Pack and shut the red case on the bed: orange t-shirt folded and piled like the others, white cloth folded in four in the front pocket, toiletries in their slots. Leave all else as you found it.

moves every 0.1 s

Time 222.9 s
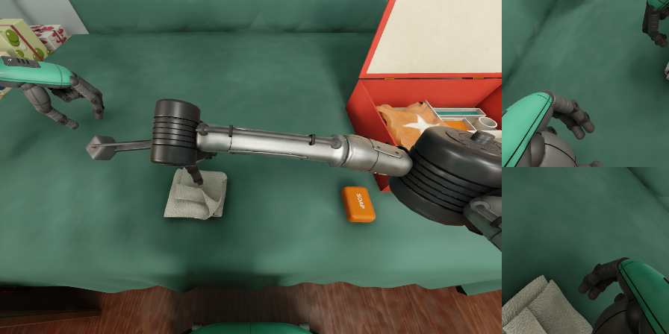C556 R470590311500600495485505599054t515512625i524581626m506582625r490541566l479539559e559549281 L409572331500600500428500431033t515477625i524429625m507428626r490460566l478461559e374534235 E500527

R500500500
Rt500502500i500498500m500498500
R500500500499502500500t500505500i500495500m500495500
R499500502498504500500m500495500
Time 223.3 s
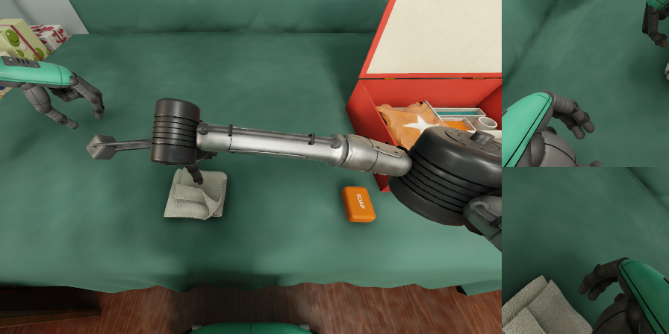C556 R470590312500600494486506599050t515514625i524579626m506580625r490541566l479539559e559549281 L409572331500600500428500431033t515477625i524429625m507428626r490460566l478461559e374534235 E500527

R498502503498506499500t500505500i500495500m500495500
R497504503498507499500t500504500i500496500m500495500
R498505503497507499500t500503499m500498499r500500499
R498506503496507500500t500511498i499494499m500495499r500500498l500500498
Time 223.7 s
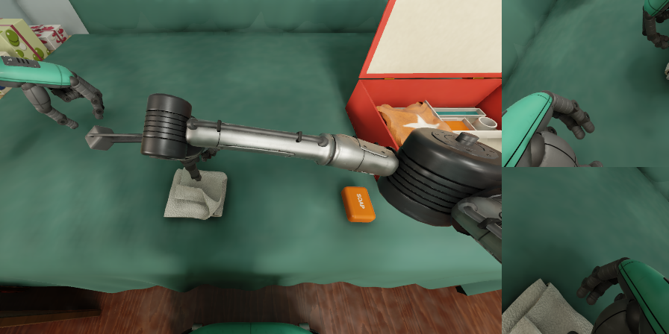C556 R469591313501600491494509599040t515519625i524574626m506574625r490541566l479539559e555550281 L409572331500600500428500431033t515477625i524429625m507428626r490460566l478461559e374534235 E500527

R498508502496506500500t500501500i500498500m500499500r500499500l500499500
R498509502496506500500i500501500r500500501l500500501
R498510501496505500500i500502500r500500501l500500501
R499511501496504500500
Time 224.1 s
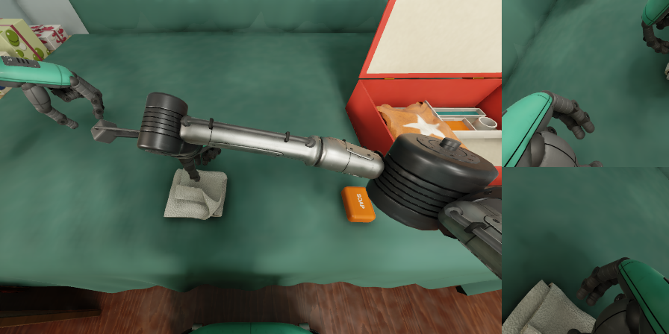C556 R468596314500599484504516599036t515521624i524572625m506572625r490540566l479539560e552552281 L409572331500600500428500431033t515477625i524429625m507428626r490460566l478461559e374534235 E500527

R499513501497503500500
R499514501497502501500
R499509500
R500503500499501500500
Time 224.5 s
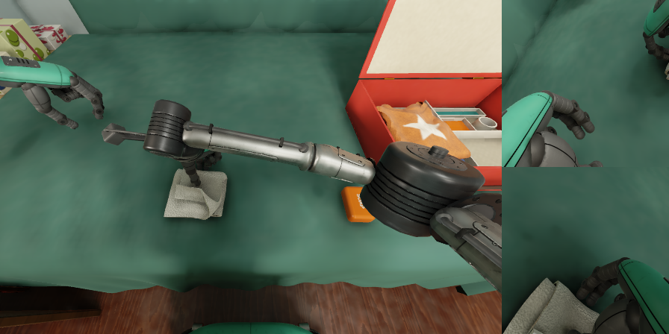C556 R468601314498598480507520598037t515521624i524572625m506573625r490540566l479539560e551554280 L409572331500600500428500431033t515477625i524429625m507428626r490460566l478461559e374534235 E500527

hold
hold
R500501500
R500502500501500500500
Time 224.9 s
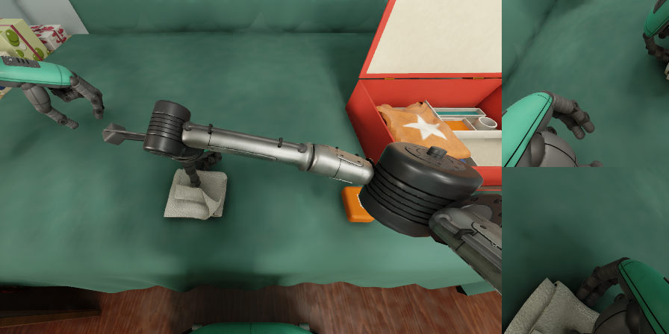C556 R468601314499598480508520598037t515521624i524572625m506573625r490540566l479539560e550554280 L409572331500600500428500431033t515477625i524429625m507428626r490460566l478461559e374534235 E500527

R500503501
R501503501
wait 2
R500500500
Rt500501500
hold
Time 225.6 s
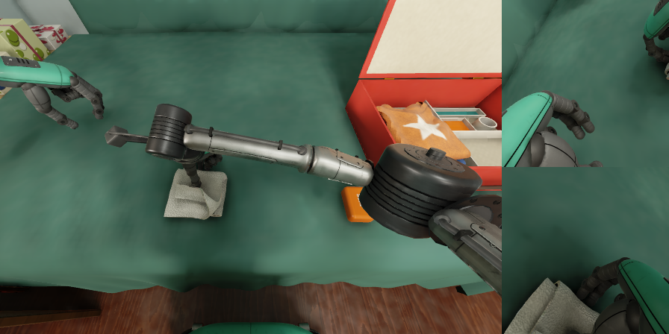C556 R468602314499598480508520598038t515520625i524572625m506573625r490540566l479539560e550555279 L409572331500600500428500431033t515477625i524429625m507428626r490460566l478461559e374534235 E500527

R500501500
R500502500
R500503499
R500503499t499502499
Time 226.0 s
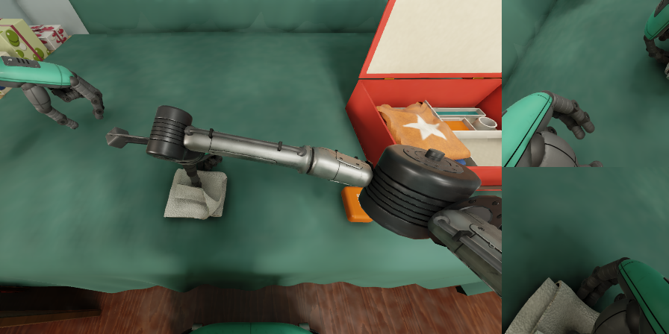C556 R468603314499598480508520598037t515520625i524572625m506573625r490540566l479539560e550555279 L409572331500600500428500431033t515477625i524429625m507428626r490460566l478461559e374534235 E500527

hold
hold
R500502500t500502500
hold
hold
R501502499
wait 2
Rt500502500
hold
Ri501501500
hold
Rt500503500i500499500m500499500
Rt500504500m500498500r500500499
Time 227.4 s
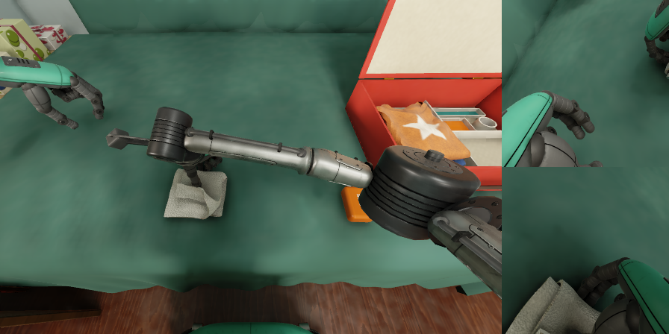C556 R468603314498598480508520598036t515521624i524572625m506572625r490540566l479539560e550555279 L409572331500600500428500431033t515477625i524429625m507428626r490460566l478461559e374534235 E500527

R500503499t501510499i499496500m500495499r500500497l500500498
Rt502519496i499491499m500492498l501500497
R501502498t502521495i499491498m500491497r500500497
Rt503525492i499490497m499490497r500500497l501501497
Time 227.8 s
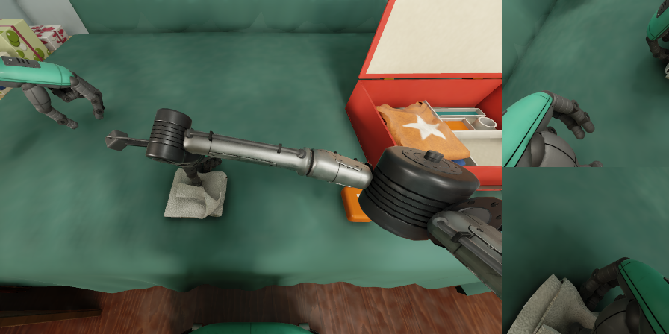C556 R468603313498598480507520598021t515529623i523565624m506564623r490540563l479539557e550556279 L409572332500600500428500431033t515477625i524429625m507428626r490460566l478461559e374534236 E500527

R501502500t502522493i499492498m499492498r500500497
R500503499t502517495r500500497l500500498
Rt502517494i500493499m500494498r500500497l500500498
R500502499m500493498l500500498
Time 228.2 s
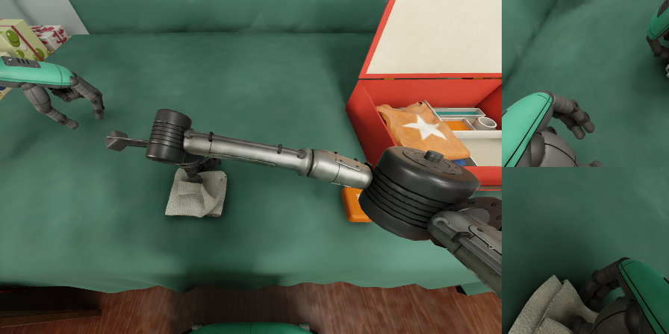C556 R468603313498598480508520598009t516536622i523561623m506560622r490540559l479540554e550556279 L409572332500600500428500431033t515477625i524429625m507428626r490460566l478461559e374534235 E500527

R500502498t502517493i499492498r500501497l500501498
R500503498t502517494m500493498l500501498
R500503498t502520492i499491497m500492497
R500503497t502522491i499490497m500491497r499501499l500501499
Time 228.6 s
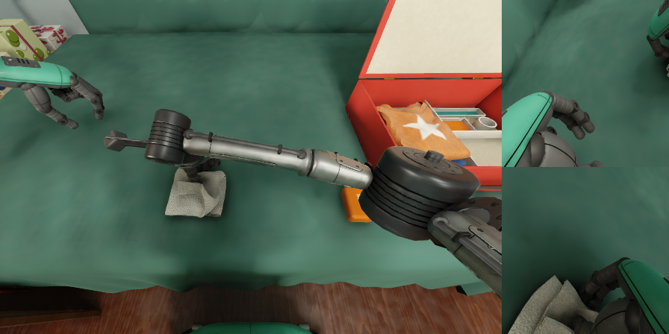C556 R468603313498598481508519598007t516537622i523560623m506559622r490541557l478541551e550556279 L409572332500600500428500431033t515477625i524429625m507428626r490460566l478461559e374534235 E500527

R500502497t503524489i499488496m499489496
Rt503526488i498487496m499488496r499502499
R500503497t503527487
R500503497i498487495m500488495
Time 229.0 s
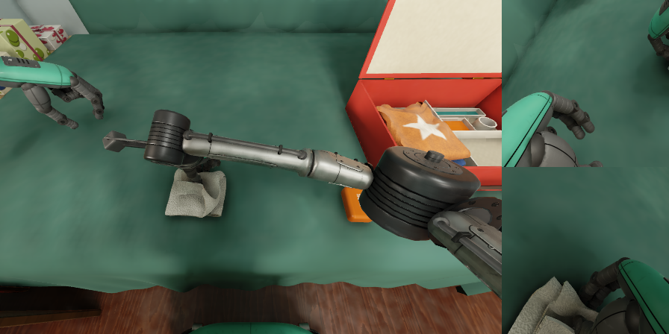C556 R468603312498598481508519598006t515538622i522559624m505558623r490543556l478542551e551556279 L409572331500600500428500431033t515477625i524429625m507428626r490460566l478461559e374534235 E500527

R500503497t504528487i499486495m500487495
R500502497
R500502496
Rt503529486i497486495m499486494
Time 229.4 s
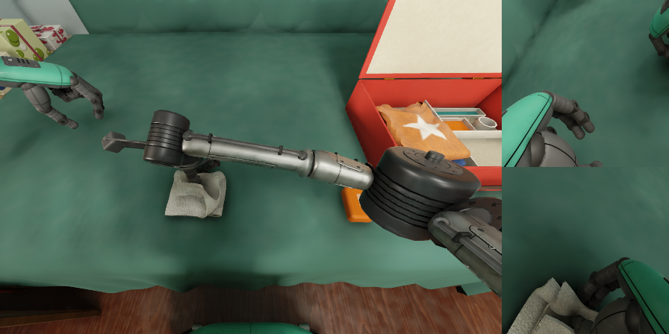C556 R468602312498598481508519598006t516537623i524558624m506558623r490543556l478542551e551556279 L409572331500600500428500431033t515477625i524429625m507428626r490460566l478461559e374534235 E500527

hold
Rt503530486
Ri498485495
hold
R500502498i498484494
Rt504531485m499485493
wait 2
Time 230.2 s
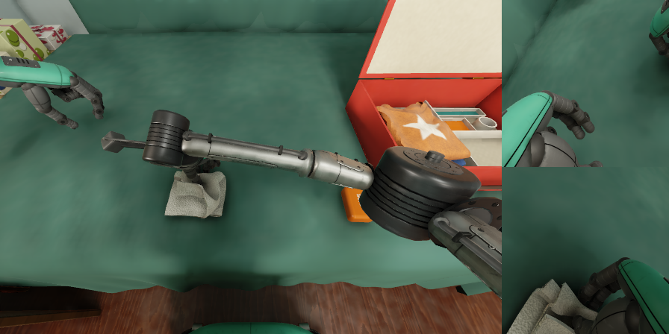C556 R468602311498598481508519598005t515537623i523558625m504557624r490543556l478542551e551556279 L409572331500600500428500431033t515477625i524429625m507428626r490460566l478461559e374534235 E500527

hold
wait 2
R500499500500500500500
R500494498501500500500
R500489496503500499500
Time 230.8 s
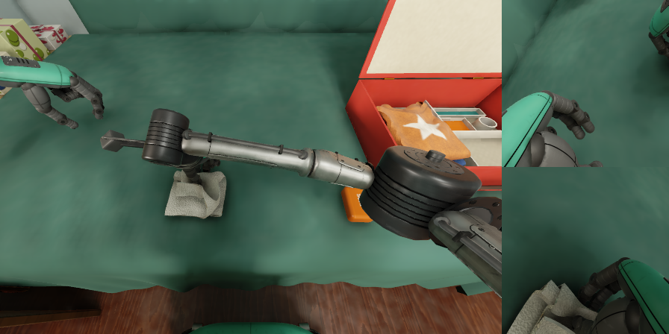C556 R468601311498598481508519598005t515537623i523558625m503557624r490543556l478542551e551555279 L409572331500600500428500431033t515477625i524429625m507428626r490460566l478461559e374534235 E500527

R500483496504500499500
R500479496504500500500
R501476497505500500500
R502475498506500499500
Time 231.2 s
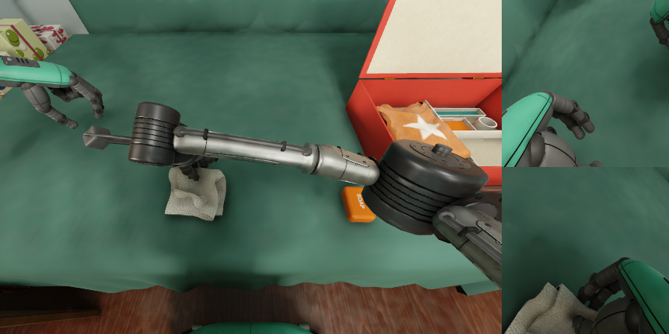C556 R468593310499599488508512599005t515537623i523558625m503557624r490543556l478542551e551553280 L409572331500600500428500431033t515477625i524429625m507428626r490460566l478461559e374534235 E500527

R503474499507500499500
R504474499507499500500e504487505
R507472499508499499500e507485505
R509471499509499499500e509479507
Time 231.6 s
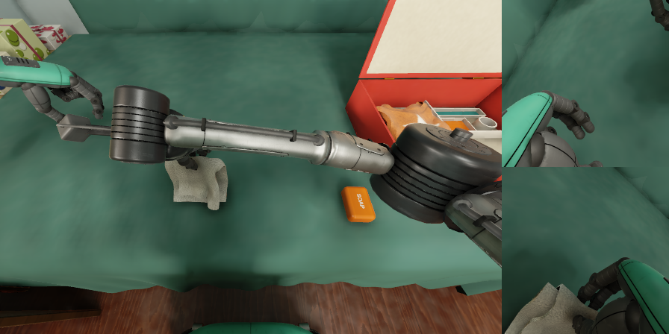C556 R470582310500600499507501600005t515538623i523559625m503557624r490543556l478542551e553548282 L409572331500600500428500431033t515477625i524429625m507428626r490460566l478461559e374534235 E500527

R511471500509499499500e512470508
R512473501509499499500t504531485e515466508
R513473501509499500500e515472505
R514476500508498500500i497483493e515481502
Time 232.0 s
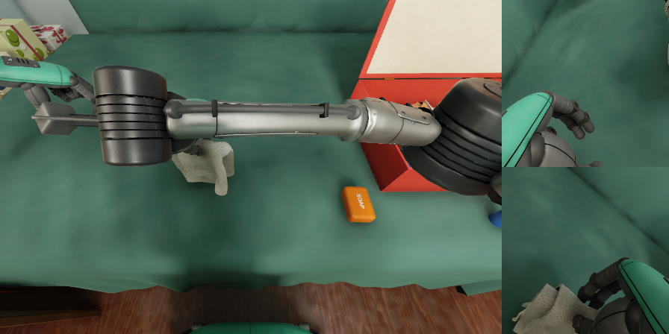C556 R475570311500599512505488599005t515538623i523559625m503558625r490543556l478542551e558536285 L409572331500600500428500431033t515477625i524429625m507428626r490460566l478461559e374534235 E500527

R516477501507498499500m502484492e516480501
R517478502507499499500e517476500
R518479503507499500500e518480498
R518480504506499500500i498482493e520487497
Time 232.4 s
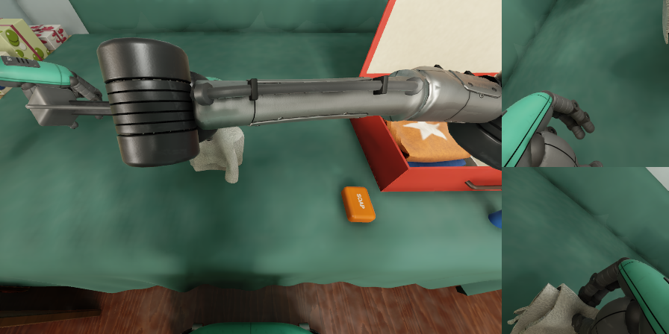C556 R482561312501597523503477597005t517539623i523559625m507558625r490543556l478542551e566527285 L409572331500600500428500431033t515477625i524429625m507428626r490460566l478461559e374534235 E500527

R520483504505499499500e520492496
R520484504505499499500e521493496
R519485504505499500500m497483491e521494495
R519487504504499500500t502531484e521495494
